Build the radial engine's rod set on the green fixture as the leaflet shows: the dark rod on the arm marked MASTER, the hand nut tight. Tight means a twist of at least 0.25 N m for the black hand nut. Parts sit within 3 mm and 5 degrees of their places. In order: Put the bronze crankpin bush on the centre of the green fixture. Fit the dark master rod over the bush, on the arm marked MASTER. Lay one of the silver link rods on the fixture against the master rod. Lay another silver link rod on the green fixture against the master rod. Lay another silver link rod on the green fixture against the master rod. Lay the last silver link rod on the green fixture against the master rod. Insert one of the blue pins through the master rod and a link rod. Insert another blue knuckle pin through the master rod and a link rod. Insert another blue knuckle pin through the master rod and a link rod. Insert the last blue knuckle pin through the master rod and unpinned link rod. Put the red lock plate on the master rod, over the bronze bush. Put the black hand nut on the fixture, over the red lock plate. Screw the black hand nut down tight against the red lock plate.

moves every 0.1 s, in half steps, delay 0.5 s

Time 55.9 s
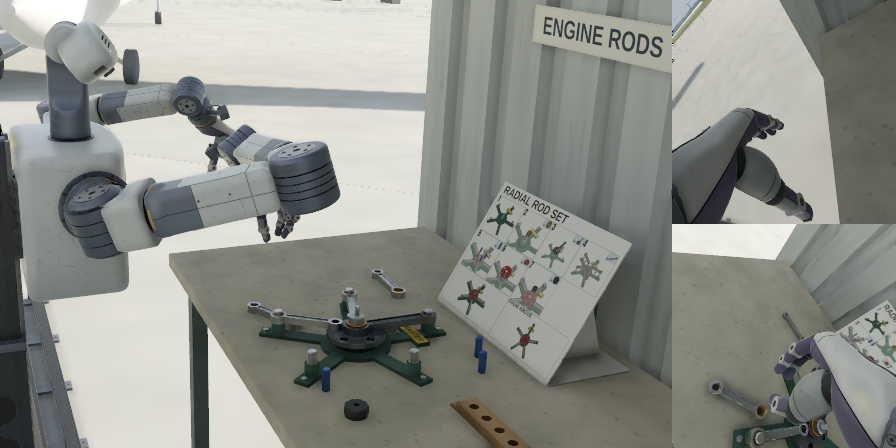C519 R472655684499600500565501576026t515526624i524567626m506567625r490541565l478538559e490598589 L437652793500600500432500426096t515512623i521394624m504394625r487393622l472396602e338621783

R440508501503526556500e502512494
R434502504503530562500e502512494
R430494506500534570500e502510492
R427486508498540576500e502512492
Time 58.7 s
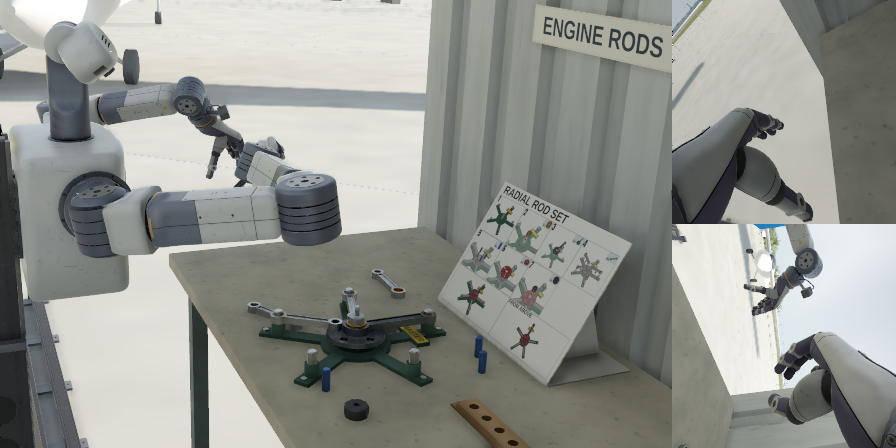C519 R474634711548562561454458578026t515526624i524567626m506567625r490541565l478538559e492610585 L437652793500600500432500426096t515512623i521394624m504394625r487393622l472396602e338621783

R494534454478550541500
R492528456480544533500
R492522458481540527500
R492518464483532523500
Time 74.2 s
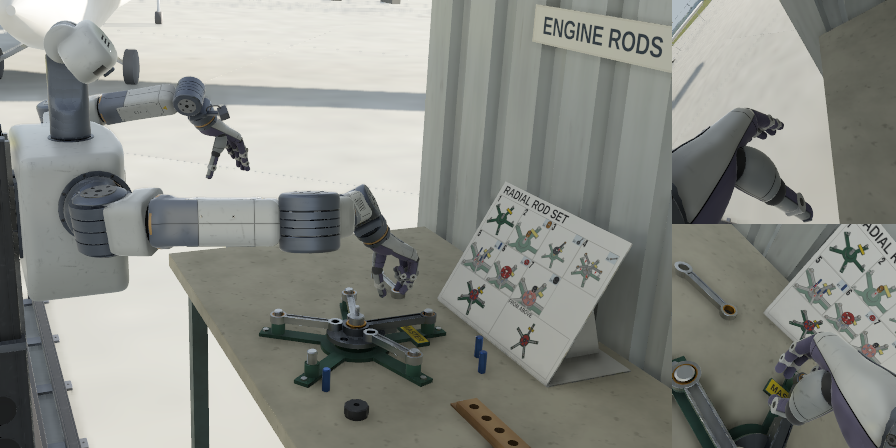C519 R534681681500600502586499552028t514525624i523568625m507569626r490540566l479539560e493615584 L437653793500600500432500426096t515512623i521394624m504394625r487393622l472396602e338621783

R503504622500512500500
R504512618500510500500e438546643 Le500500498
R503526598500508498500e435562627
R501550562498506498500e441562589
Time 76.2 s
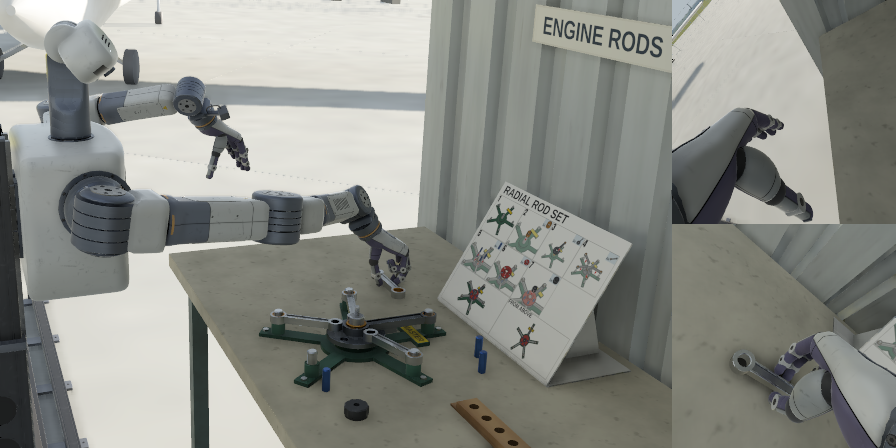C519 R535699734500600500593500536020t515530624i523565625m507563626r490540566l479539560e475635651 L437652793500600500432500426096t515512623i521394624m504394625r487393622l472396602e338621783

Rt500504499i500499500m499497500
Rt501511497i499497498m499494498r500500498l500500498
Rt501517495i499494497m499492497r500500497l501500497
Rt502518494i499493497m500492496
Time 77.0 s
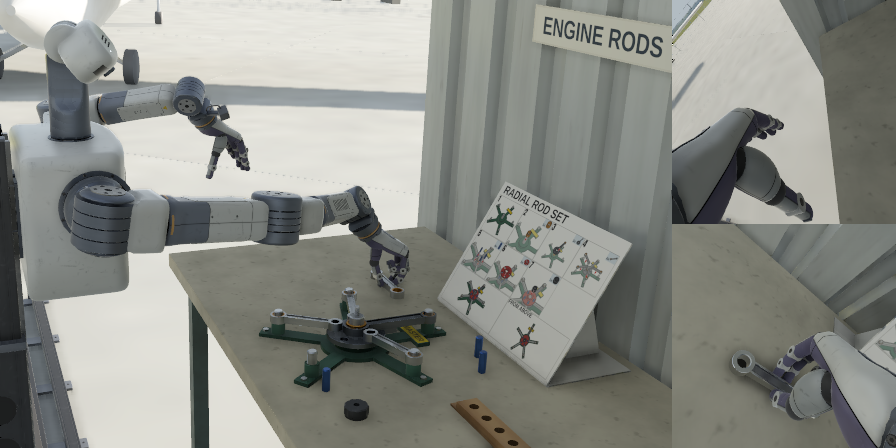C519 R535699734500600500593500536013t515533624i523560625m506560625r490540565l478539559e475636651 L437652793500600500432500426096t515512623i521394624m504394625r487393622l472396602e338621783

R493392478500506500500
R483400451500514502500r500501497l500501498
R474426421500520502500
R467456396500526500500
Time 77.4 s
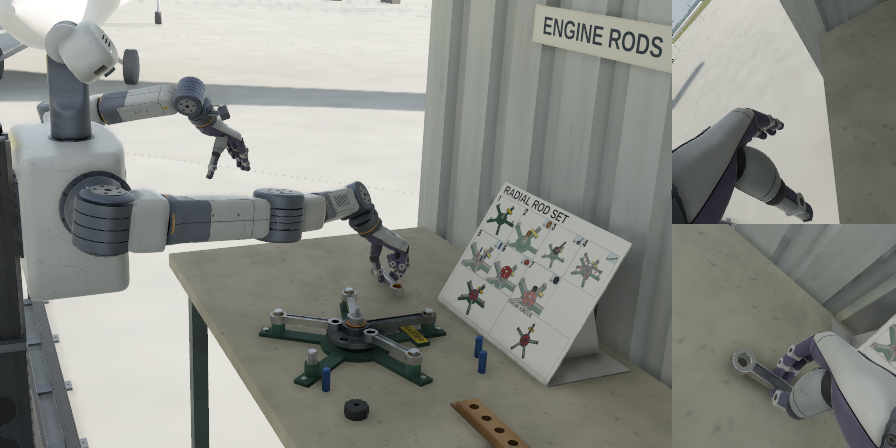C519 R535695734500600500593500536011t515533624i524560625m507560625r490540561l479540555e476634650 L437653793500600500432500426096t515512623i521394624m504394625r487393622l472396602e338621783

R464482384500530500500r500501499l500501498
R460496380500530502500e536490396
R460500378498532502500
R460502380498532502500m500491496r499501499
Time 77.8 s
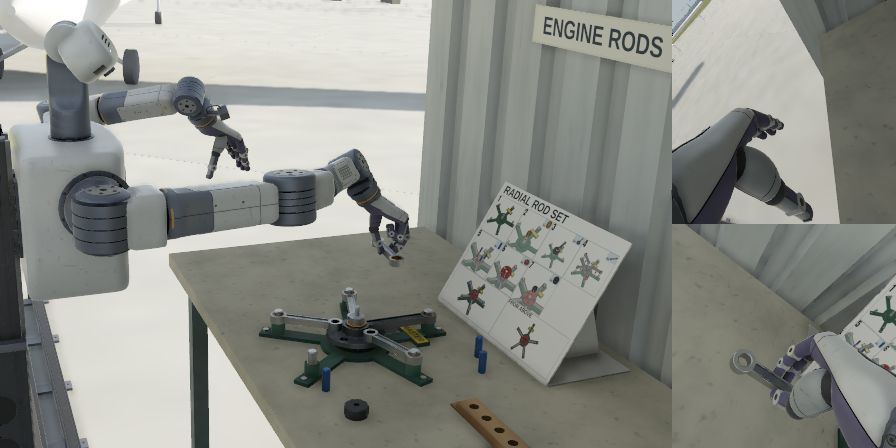C519 R533676728500600501595500530011t515534624i524560625m506560625r490540558l479540553e482623642 L437653793500600500432500426096t515512623i521394624m504394625r487393622l472396602e338621783

R460500380498532502500
R460500380500530502500
R460500378500532502500
R460500378498532502500
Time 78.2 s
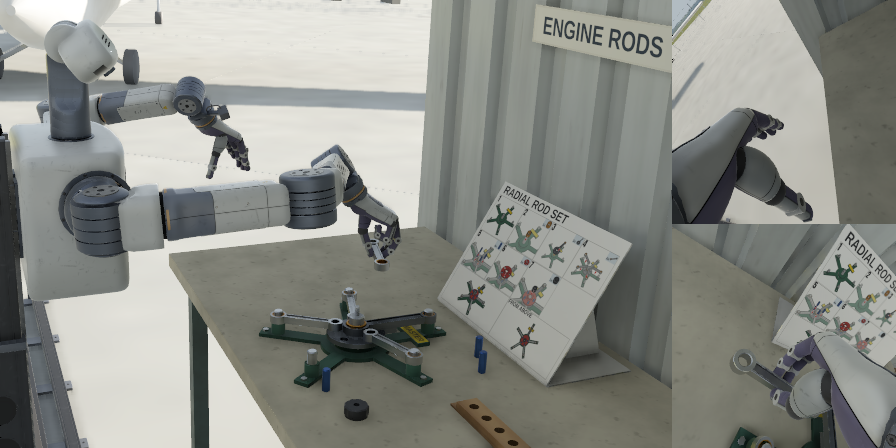C519 R526672706500600501599499512011t515534624i524560625m506560625r490541557l478541551e491617622 L437652793500600500432500426096t515512623i521394624m504394625r487393622l472396602e338621783

R460500378498532502500
R460502380498532502500
R460502378498532502500
R460500378498532502500e481488411
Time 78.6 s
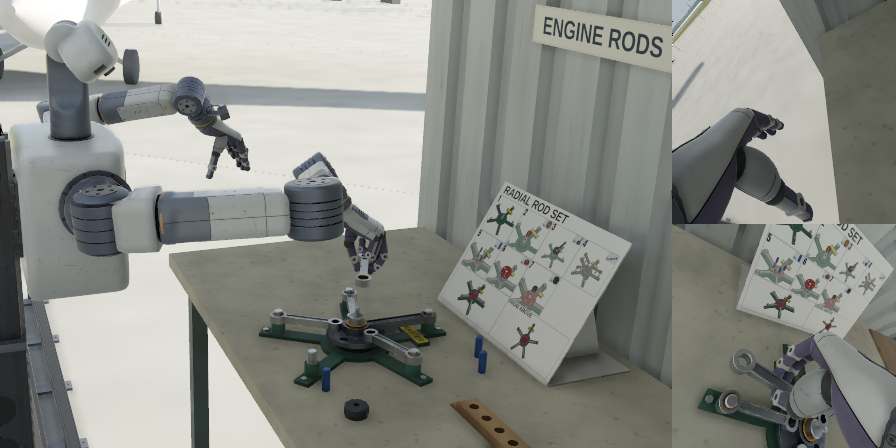C519 R518672683500600501600500492011t515534624i524560625m507560625r490542556l478542551e494616604 L437653793500600500432500426096t515512623i521394624m504394625r487393622l472396602e338621783

R462510382500530502500e475484413
R464524388500530502500e474498421
R471544410498524502500e479516435
R483558445498514502500e490524467
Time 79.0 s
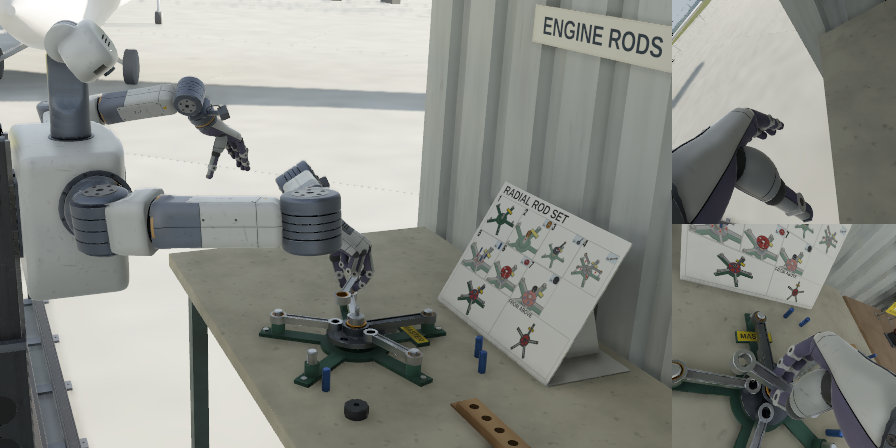C519 R511672661500600501596500471011t515534624i524560625m507560625r490542556l478542551e493615587 L437653793500600500432500426096t515512623i521394624m504394625r487393622l472396602e338621783

R491554477498506500500 Le502502500
R498528496500502500500
hold
hold
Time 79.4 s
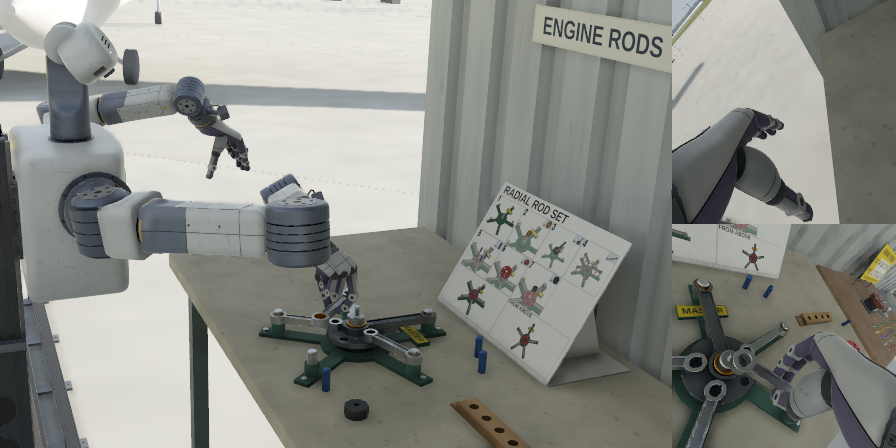C519 R503675639500600501588501453011t515534624i524560625m507560625r490542556l478542551e489614570 L437652793500600500432500426096t515512623i521394624m504394625r487393622l472396602e338621783

hold
R500500500498500502500
R500504502494500502500
R500510504
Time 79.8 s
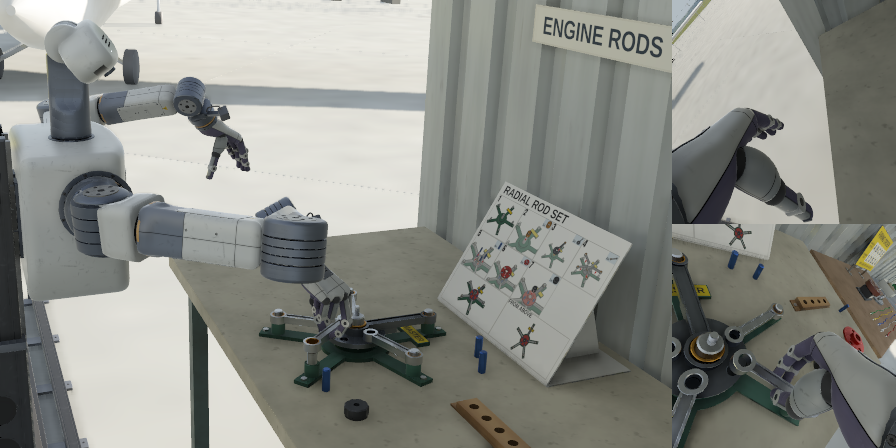C519 R502683634500600501586501449011t515534624i524560625m507560625r490542556l478542551e487619565 L437653793500600500432500426096t515512623i521394624m504394625r487393622l472396602e338621783

R500516502
R500522500
R500524498i499494498m499490495r500501499
R500524500
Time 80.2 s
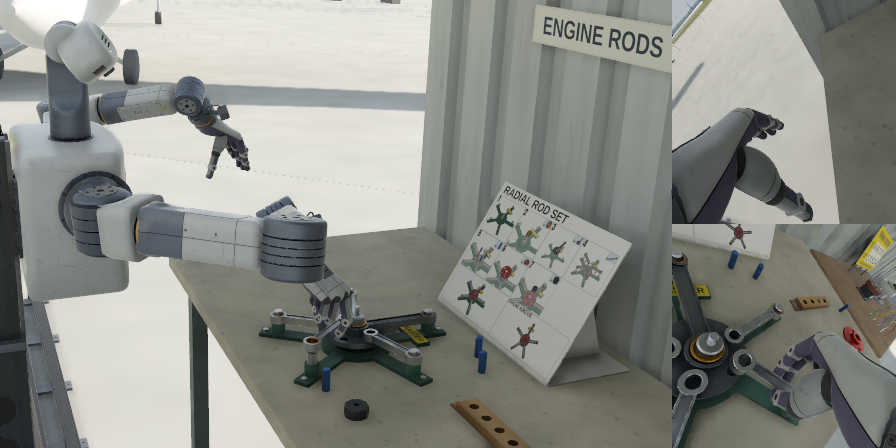C519 R502683634499600500586501449011t515534624i524560625m507560625r490542556l478542551e487619565 L437652793500600500432500426096t515512623i521394624m504394625r487393622l472396602e338621783

R500522500
R498516502
hold
R500498500
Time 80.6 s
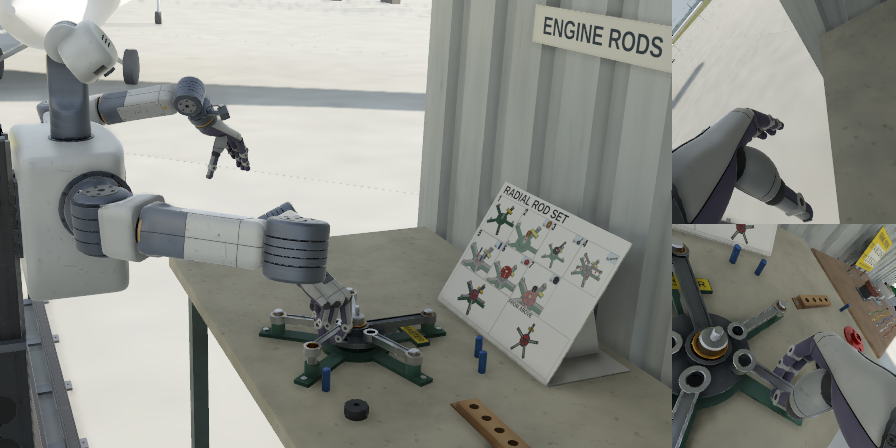C519 R502687634499600498586500449011t515534624i524560625m507560625r490542556l478542551e488620567 L437652793500600500432500426096t515512623i521394624m504394625r487393622l472396602e338621783

R500498500500500502500
hold
hold
hold
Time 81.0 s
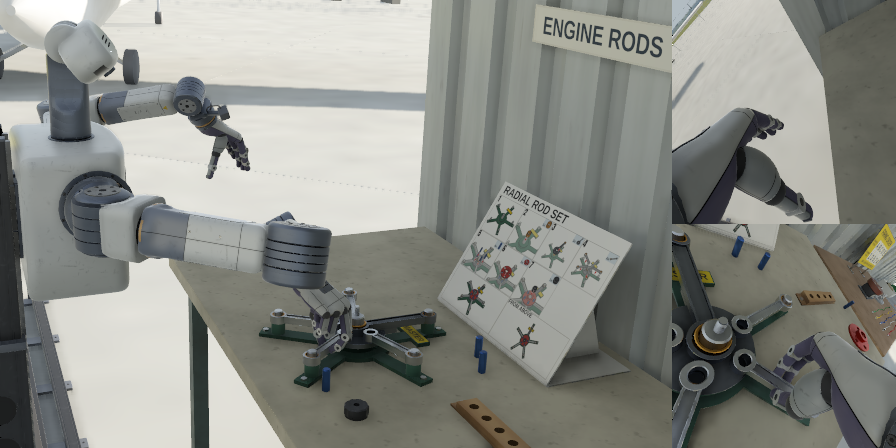C519 R502691634499600498586500449011t515534624i524560625m507559625r490543556l478542551e488622568 L437652793500600500432500426096t515512623i521394624m504394625r487393622l472396602e338621783

Rt501508498i500497500m499495498
Rt500501500i500499500m500499500
Rt500498500i500502500m500502500
Rt500496500i500504500m500504500
Rt500494500i500507500m500507500r500499502l500499501
Rm500506500r500498506l501497503
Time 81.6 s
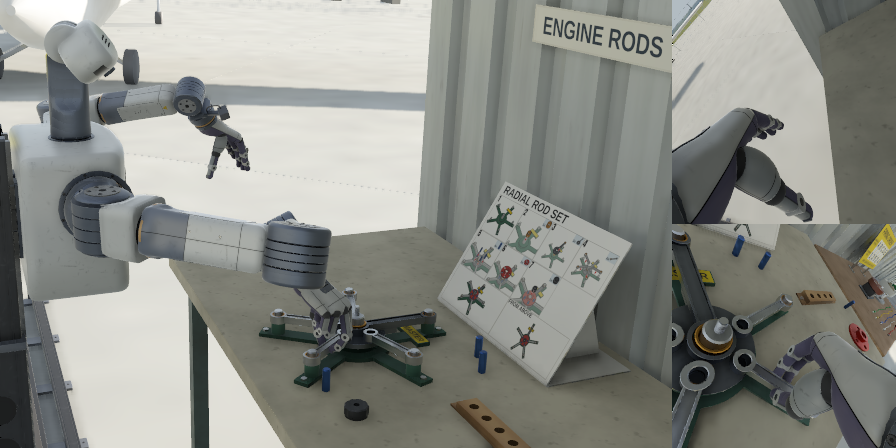C519 R502691634498600498586501449012t515533624i524560625m507559625r490543556l478542551e488622568 L437652793500600500432500426096t515512623i521394624m504394625r487393622l472396602e338621783

Rt500497500i500503500r500499504l501498505
Rr500497504
Rr500499505l500500502
R500486500l500501503
R500460500
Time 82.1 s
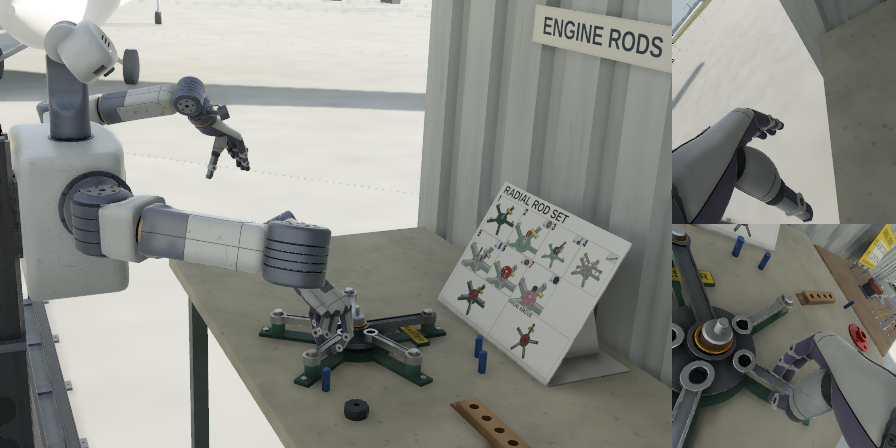C519 R502691634498600498586501449022t515528625i524565625m507565625r490542557l478541551e488622568 L437652793500600500432500426096t515512623i521394624m504394625r487393622l472396602e338621783

R500430500r500500502l500500503e496454496
R500412500r500500501e492426496
R500408500e488408499
R500418500e486422497
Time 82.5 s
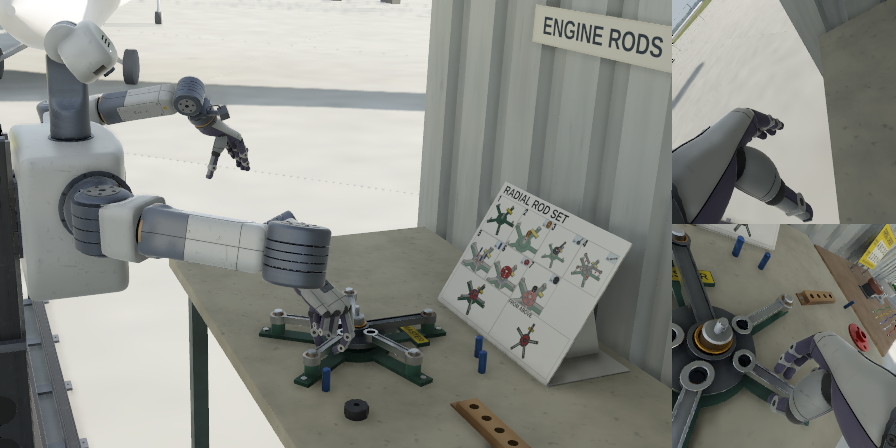C519 R502691634498600498586501449026t515526624i524567625m507567625r490539563l478539556e488622568 L437652793500600500432500426096t515512623i521394624m504394625r487393622l472396602e338621783

R500440500l501500501e488442499
R500470498
hold
R500500500
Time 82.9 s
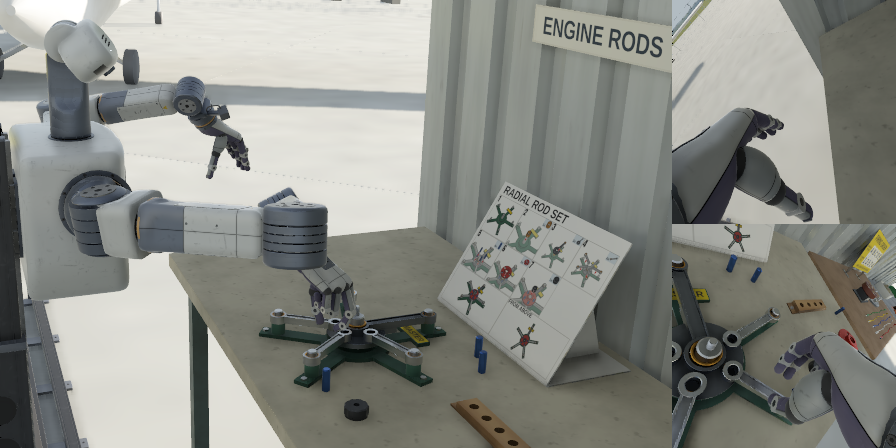C519 R502677634498600498586501449026t515526624i524567625m507567625r490540566l478539559e488614567 L437653793500600500432500426096t515512623i521394624m504394625r487393622l472396602e338621783

hold
B500500501
B500500510
B500500526
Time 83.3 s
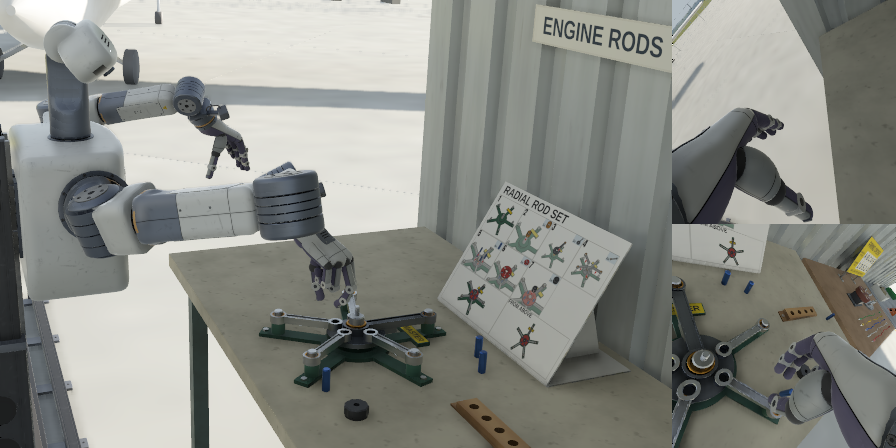C519 R502667634498600498586501449026t515526624i524567625m507567625r490540566l479539560e485603567 L437652793500600500432500426096t515512623i521394624m504394625r487393622l472396602e338621783

B500500544
B500500557
B500500564
B500500565
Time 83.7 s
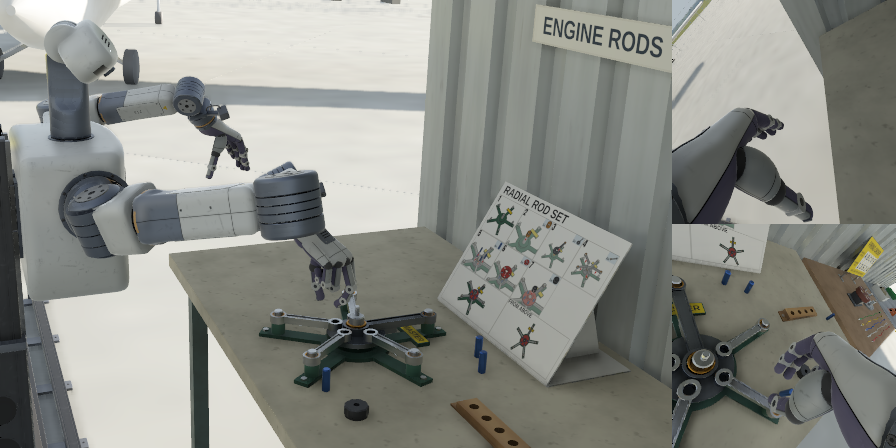C519 R502667634498600498586501449026t515526624i524567625m507567625r490540566l479539560e485602567 L437652793500600500433500426096t515512623i521394624m504394625r487393622l472396602e338621783

B500500559
B500500546
B500500529
hold
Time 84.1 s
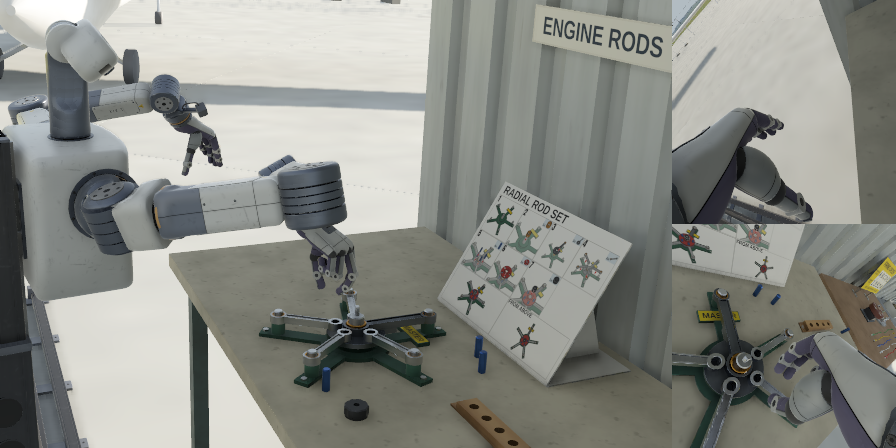C519 R502667652498600498592501461026t515526624i524567625m507567625r490540566l479539560e493603580 L416652801500600500443500418096t515512623i521394624m504394625r487393622l472396602e323621779

hold
hold
hold
hold
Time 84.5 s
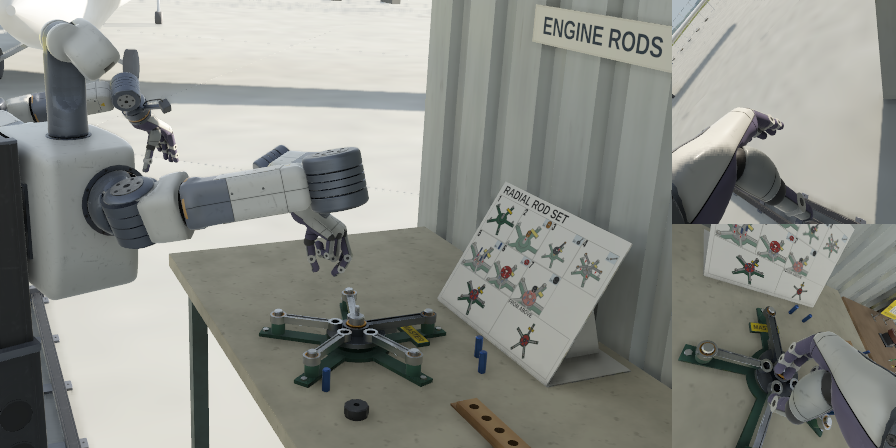C519 R499667672499600497597501476026t515526624i524567625m507567625r490540566l479539560e502603602 L391653806501600500456500410096t515512623i521394624m504394625r487393622l472396602e301621769

R524502491t500499500i500501500m500501500
R555506481
R590510469
R608512464
